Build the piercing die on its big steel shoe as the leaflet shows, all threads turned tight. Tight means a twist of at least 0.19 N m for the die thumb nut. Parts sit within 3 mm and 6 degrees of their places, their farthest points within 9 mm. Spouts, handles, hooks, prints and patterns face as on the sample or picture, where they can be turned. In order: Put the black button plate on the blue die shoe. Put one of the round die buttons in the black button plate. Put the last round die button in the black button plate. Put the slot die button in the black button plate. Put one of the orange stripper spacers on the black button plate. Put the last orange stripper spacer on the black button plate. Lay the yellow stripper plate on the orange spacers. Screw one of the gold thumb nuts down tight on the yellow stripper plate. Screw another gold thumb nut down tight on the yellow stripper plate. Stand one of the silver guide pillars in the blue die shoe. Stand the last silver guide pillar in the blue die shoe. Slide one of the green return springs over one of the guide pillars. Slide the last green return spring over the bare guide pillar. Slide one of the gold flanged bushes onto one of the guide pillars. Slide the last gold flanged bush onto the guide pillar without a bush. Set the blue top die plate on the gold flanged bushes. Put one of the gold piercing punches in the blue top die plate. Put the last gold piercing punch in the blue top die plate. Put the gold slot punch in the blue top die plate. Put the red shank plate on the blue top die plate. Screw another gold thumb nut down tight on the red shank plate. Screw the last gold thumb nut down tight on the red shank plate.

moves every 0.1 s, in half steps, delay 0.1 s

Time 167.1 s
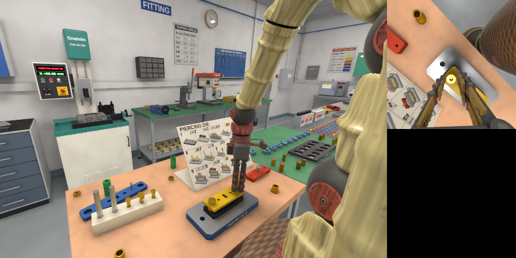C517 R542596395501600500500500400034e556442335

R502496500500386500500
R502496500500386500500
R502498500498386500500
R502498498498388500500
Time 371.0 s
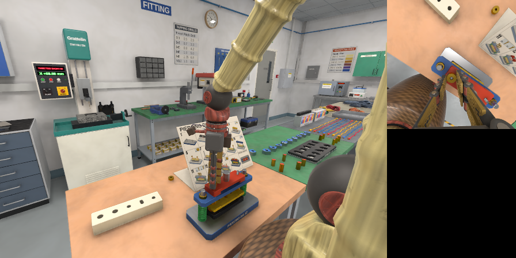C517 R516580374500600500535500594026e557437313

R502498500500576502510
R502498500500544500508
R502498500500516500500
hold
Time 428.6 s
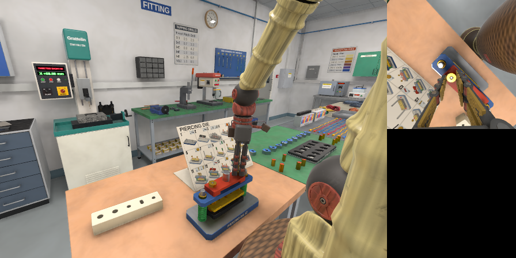C517 R541579394499600500480500402026e559438321

R504498496500616500500
R504498496500618500500
R500498498498618500500
R498498500500618500500
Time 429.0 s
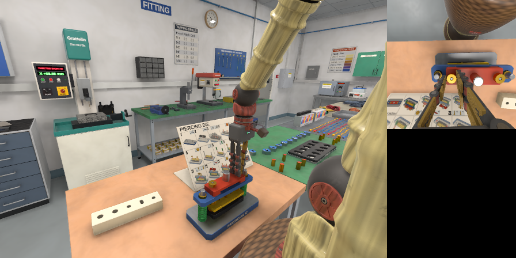C517 R542579394500600501416500446026e559437320

R500498498500618500500
R500498500502618500500
R502498498500618500500
R502498498502620500500
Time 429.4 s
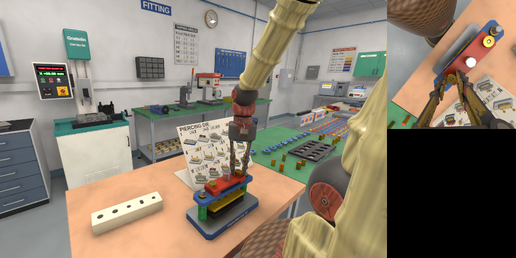C517 R542580394501600500403501525026e559438321

R502498498500620500500
R502498498500618500500
R502498498500618500500
R504498496502618500500
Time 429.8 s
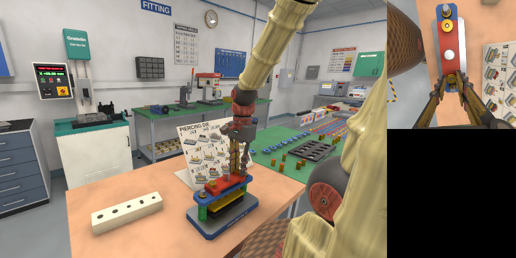C517 R542580394501600499453501588026e559438321

R502498496502618500500
R504498496500616500500
R502498496500600500500
R502498496500580500500
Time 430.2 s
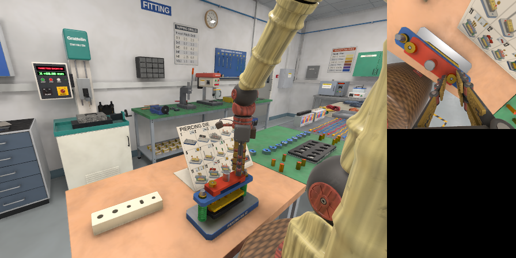C517 R542580394501600499532500595026e559438321

R502498496500548498500
hold
hold
hold
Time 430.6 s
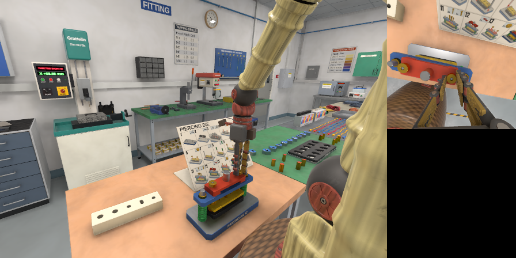C517 R542580394501600499563500578025e559438321

R502498494500522500500
R502498494500542500500
R502498494500552500500
R502498494500550500500
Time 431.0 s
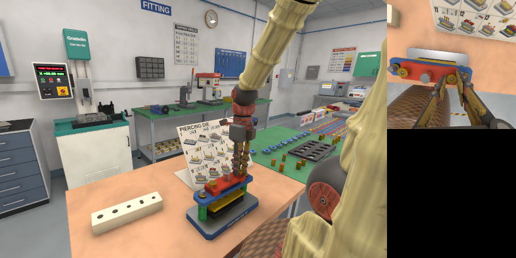C517 R542580394501600499572500569026e559438321

R504498492498534500500
hold
hold
R502498494
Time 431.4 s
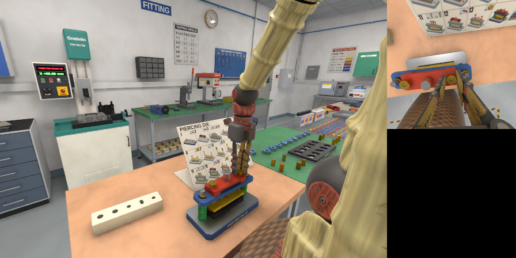C517 R542580394500600500586500552026e559438321

R500498498498504500511
hold
hold
hold
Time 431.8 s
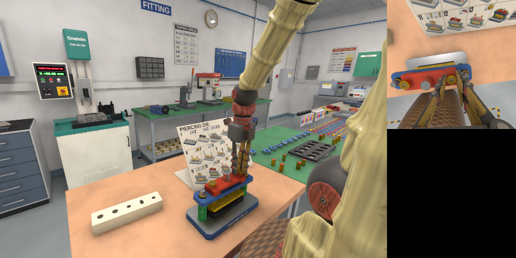C517 R542580394500600499586500551026e559438321

hold
hold
R502494500500500500500
R502480498500496500500
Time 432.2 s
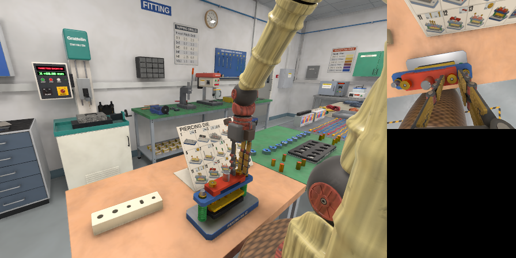C517 R542580394500600499587500550037e559438322

R500464498500488500500
R498460496500464500500
R496466494500440500500
R494472492500428500500
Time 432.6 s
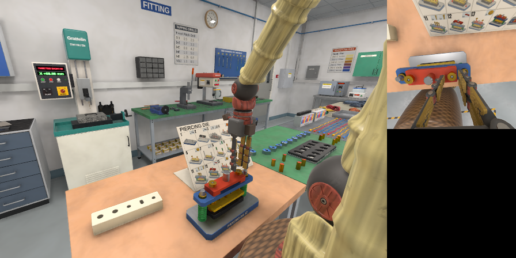C517 R541574394500600499580500560037e560436318

R492472492500426500500
R487476489500424500500
R485482485498424502528
R483486483498426502500
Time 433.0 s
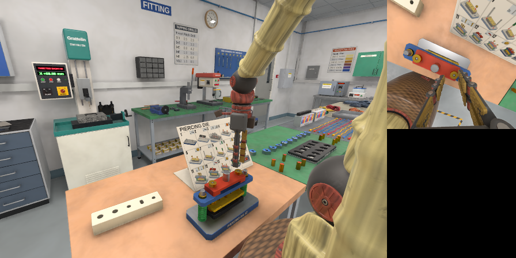C517 R539569393501600500538500592037e561435313

R481488483500426502500
R481492483500424500500
R481494483500426500500
R479498483498426502500
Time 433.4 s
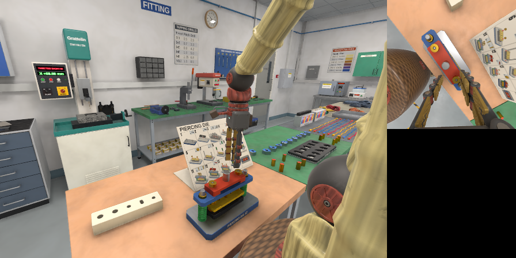C517 R535567389501600500484500599051e561435310

R479502481498430502500
R481512481500454500500
R483518483500480500500
R489518489500494502500
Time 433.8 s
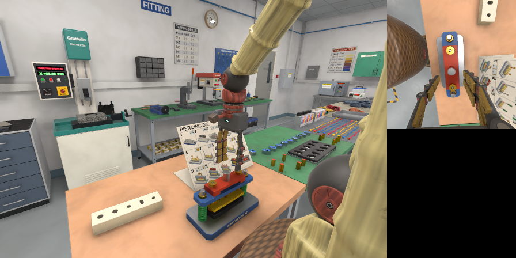C517 R530568385501600500441500581065e561435309

R498512496
R504506498
R504504500
hold
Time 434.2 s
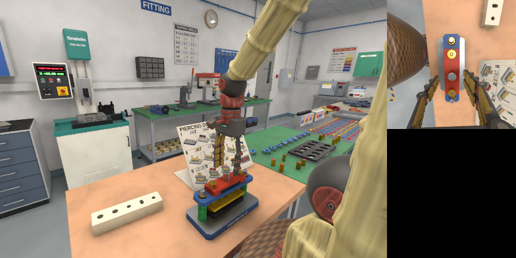C517 R529571384500600500439500579065e561435310

Re502514500
Re502514498
hold
hold
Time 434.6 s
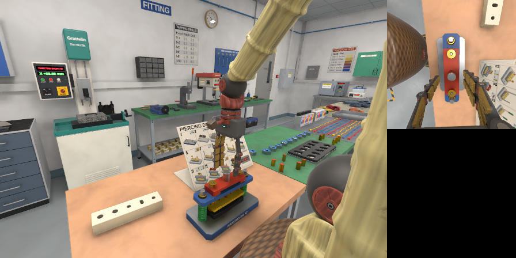C517 R529572384500600500439500579065e561436310

R502498498
R502502498
R502518500
R502536500
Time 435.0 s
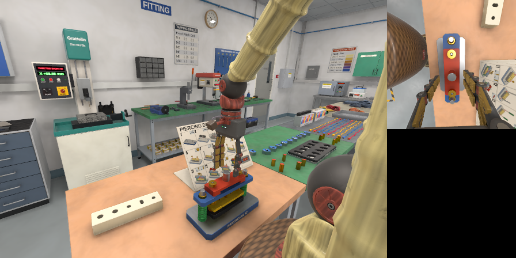C517 R529573384500600500439500580065e561437310

R502546500
R502544500
R502532498500500500500
R504516498
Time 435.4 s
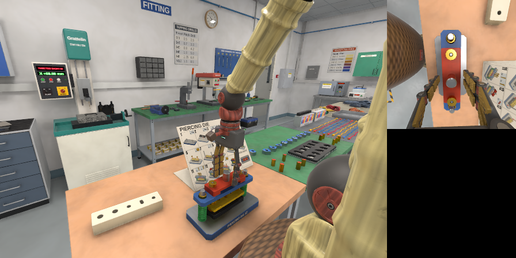C517 R529582385500600500439500580065e558438316

R504504498
hold
hold
R502498500500500500460
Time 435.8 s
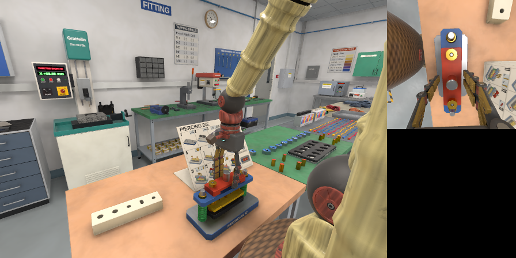C517 R529584384500600500439500580065e557439318

R502498500500500500460
R502498500500500500460
hold
R502496498500500500460
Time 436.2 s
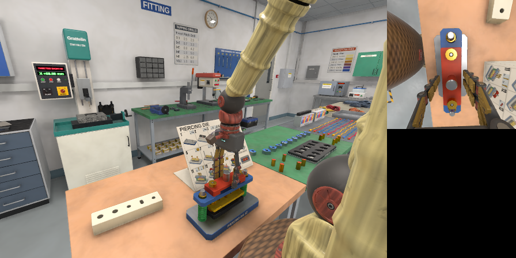C517 R529584384500600500439500580061e557439318

R502496498500500500460
R502498498500500500460
R502498498500500500490
R502498498500500500490
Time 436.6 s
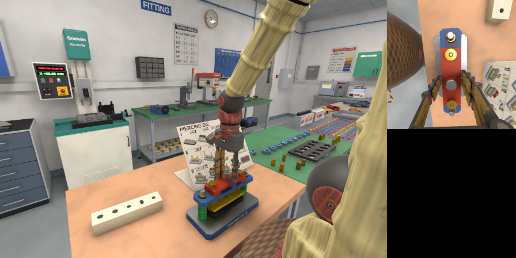C517 R529584385500600500439500580051e557439318

R502498498500500502490
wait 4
R502498500500496500500
R500498502500494500500
hold
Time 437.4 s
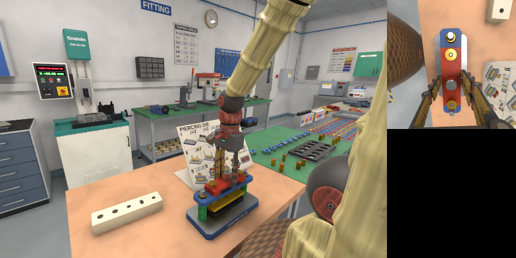C517 R529584385500600500439501580051e557439318

R502498502500494502500
hold
hold
R502498500500500500500
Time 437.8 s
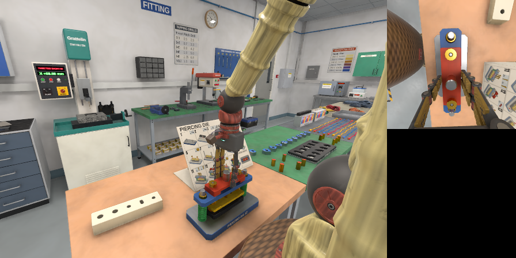C517 R529584385500600500438501578051e557439319

R502498498500504500500
hold
hold
R502498500500504500511
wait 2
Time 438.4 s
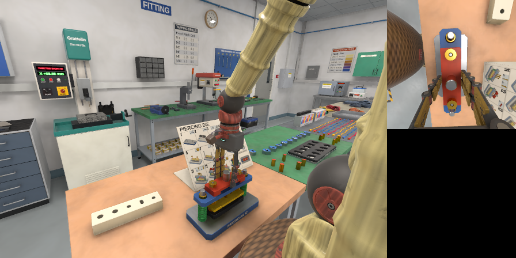C517 R529584385500600500439501579051e557439318

hold
R502496498
hold
R502494498
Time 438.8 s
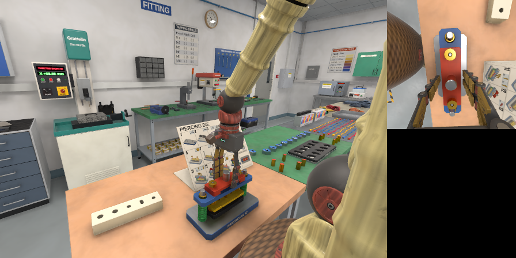C517 R529584385501600499440501580062e557439319

R502482498
R502464500500500502508
R502442500
R504426500500500500500
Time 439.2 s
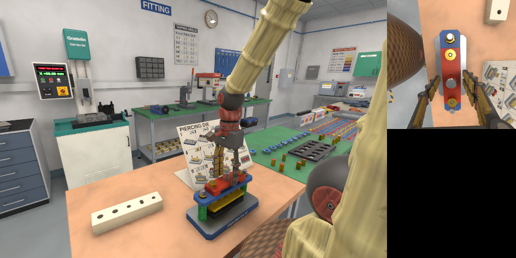C517 R528580385500600500440500580062e558438316

R502418500
R502424500
R502442500
R502460500
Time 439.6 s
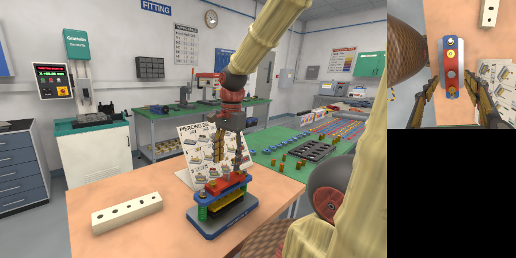C517 R529565385500600500440500580070e562436306

R502476500
R502484500
hold
hold
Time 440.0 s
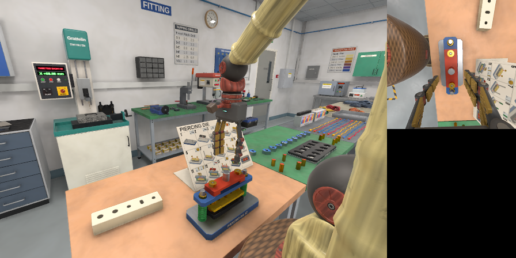C517 R528559385500600500440500580070e563435303

hold
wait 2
R504498500
hold
hold
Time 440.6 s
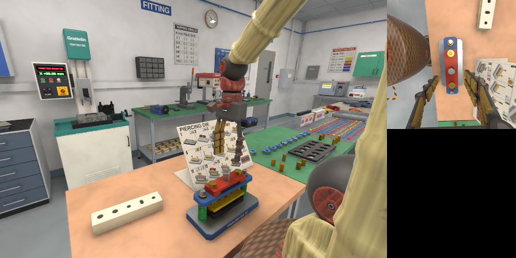C517 R529559385500600500440500580070e563435303

hold
hold
hold
hold
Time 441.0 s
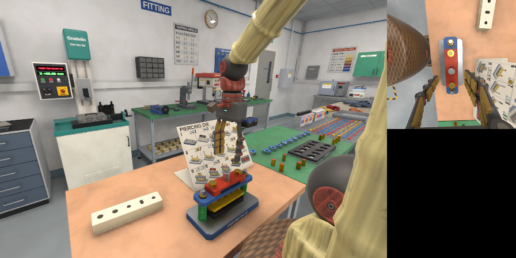C517 R529559385500600500440500580070e563435303

hold
hold
hold
hold
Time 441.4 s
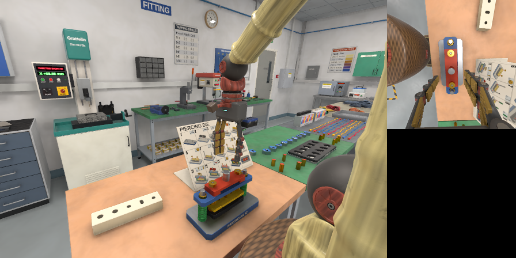C517 R529559385500600500440500580070e563435303

done
